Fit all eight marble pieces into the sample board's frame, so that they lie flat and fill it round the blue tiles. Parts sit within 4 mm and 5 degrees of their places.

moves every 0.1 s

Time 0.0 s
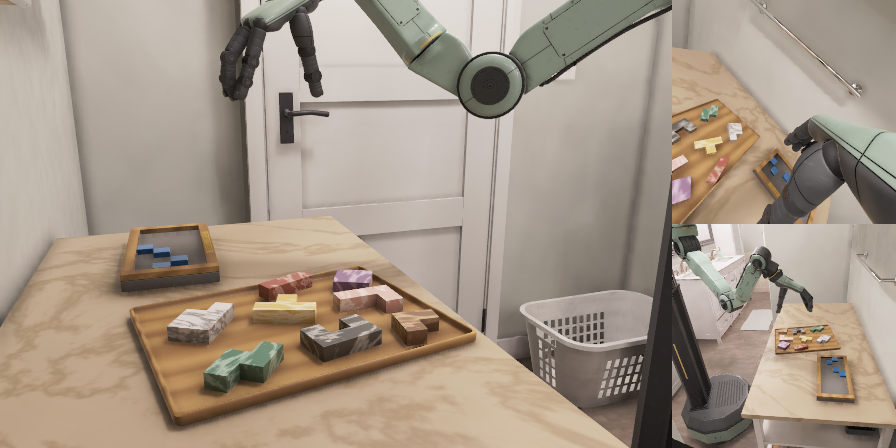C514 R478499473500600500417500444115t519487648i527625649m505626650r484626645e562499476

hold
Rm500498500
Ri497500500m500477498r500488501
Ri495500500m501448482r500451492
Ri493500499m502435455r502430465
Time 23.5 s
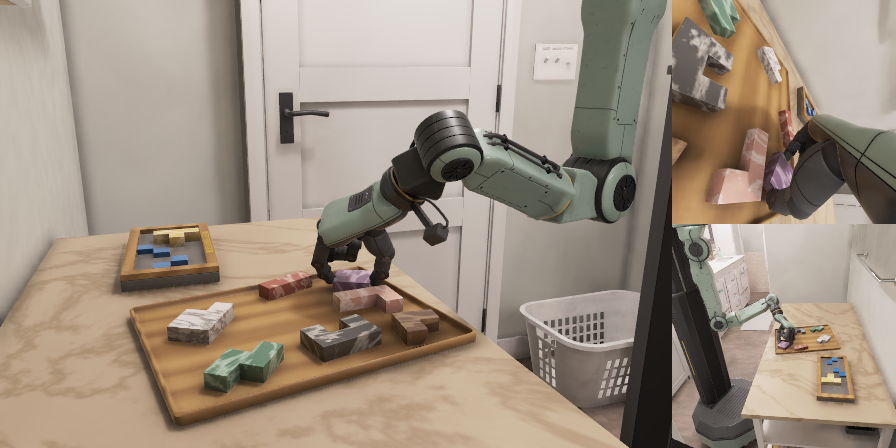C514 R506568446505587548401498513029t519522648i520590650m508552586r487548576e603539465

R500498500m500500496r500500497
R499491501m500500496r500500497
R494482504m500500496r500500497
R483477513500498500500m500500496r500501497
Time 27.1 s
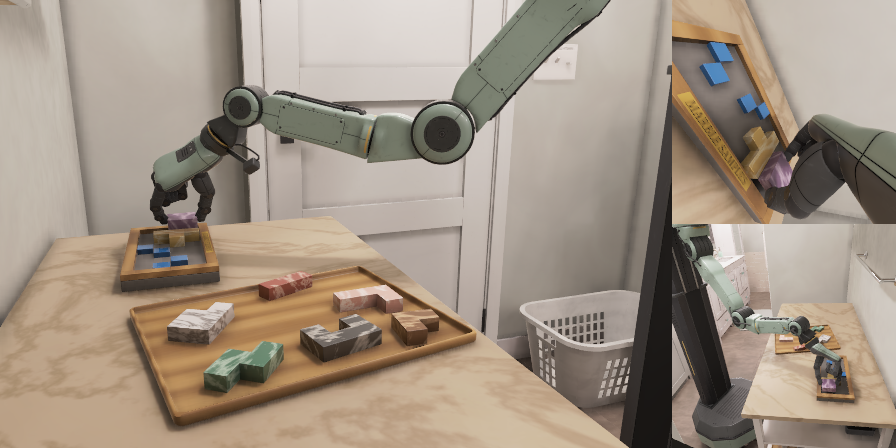C514 R425560511484586548406502465030t522522649i519589650m508554575r486552567e545517480

R501504499
R500503499t500538489
R500502499
R500502500
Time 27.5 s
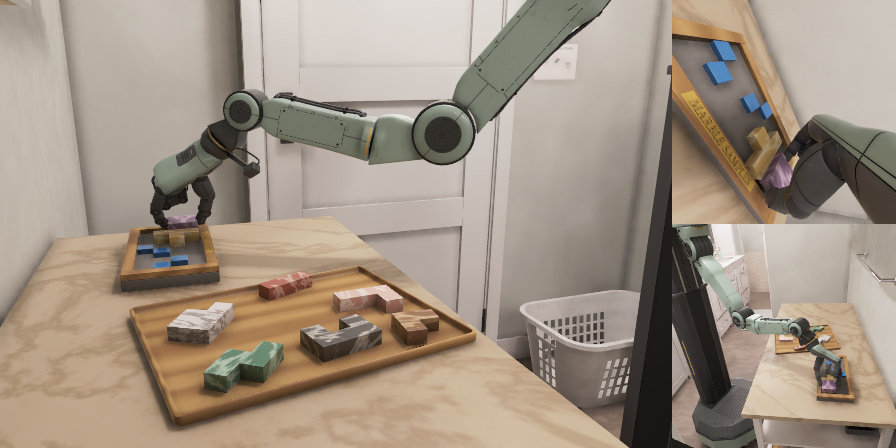C514 R425561511484586548406502465030t521522649i519589650m508554575r486552567e545517480

R501503500
R501504500
R501503501
R501501502
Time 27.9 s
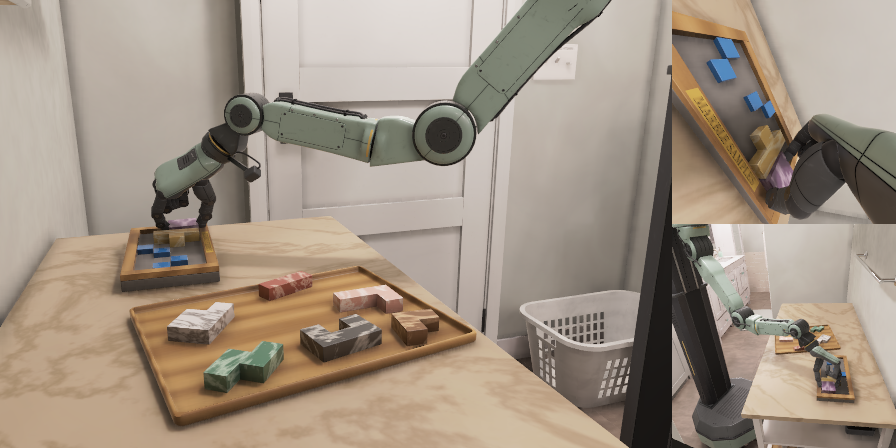C514 R425563511484586548406502465030t521523649i519589650m508554575r486552567e545518480

hold
hold
Rt501529493i505471493
Rt500510499i501490499
Rt500499500i500501500
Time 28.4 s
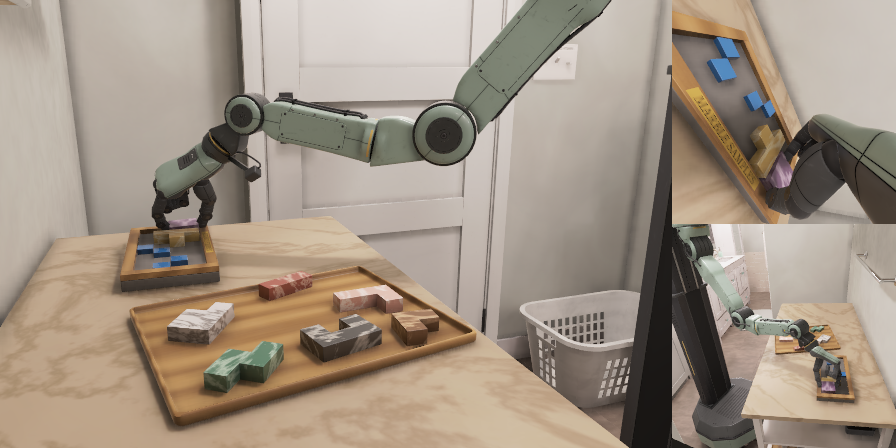C514 R425563511484586548406502465031t521522649i520590650m508554575r486552567e545518480

R500499500
R500498500
R500496500t500499500i500500499
R500489500t500497500i500502500
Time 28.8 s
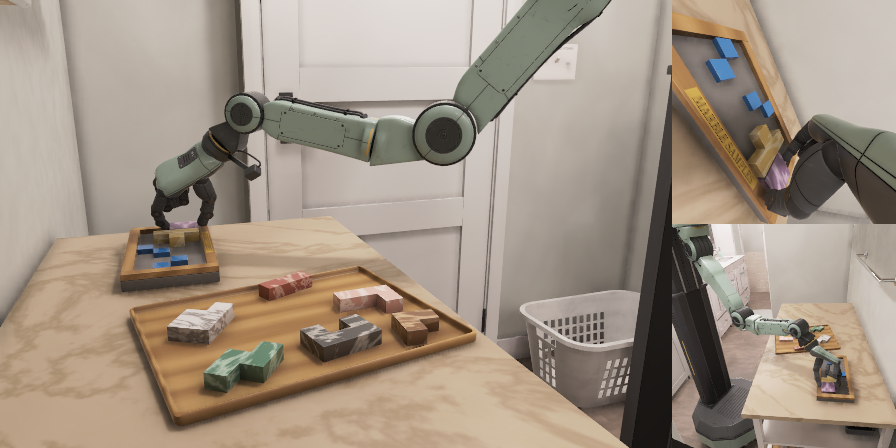C514 R425562511484586548406502465033t521521649i519591650m508554575r486552567e545518480

R502480499500499500500t500494500i500506500m500499504r500499504
R509472492500495500500t499496500i500504501m500498508r500499506
R519469483499490500500m500499510r500499506
R527473475499486500500t499500500m500499508r500499507
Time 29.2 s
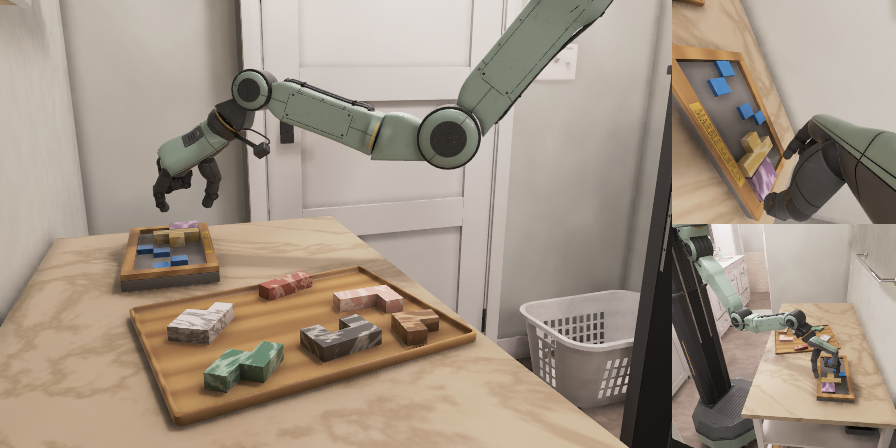C514 R429551507479586547410501457039t520516649i519596650m508552583r486550573e548520480

R533482471499483499500t499503500i500498500m500500507r501498507
R535488469499482499500t500507500i501495500
R536492469499482499500t500510500i500492500
R536495469499481499500t500504500i500494500r500500501
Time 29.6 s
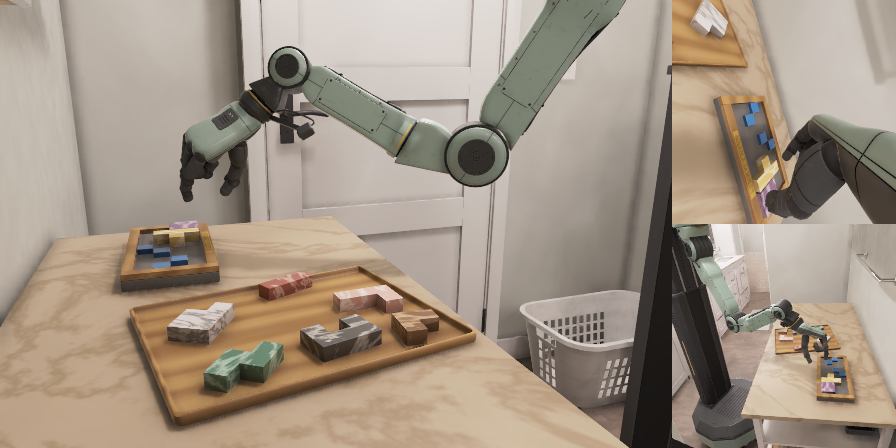C514 R442544496469586540422501438033t519520649i519593650m508552589r487548579e559527478

R535496469499481499500t500503500i500494500
R535497469498481499500t500503500i500496500
R535499469498481498500
R535500469499481498500t500503499i500495499
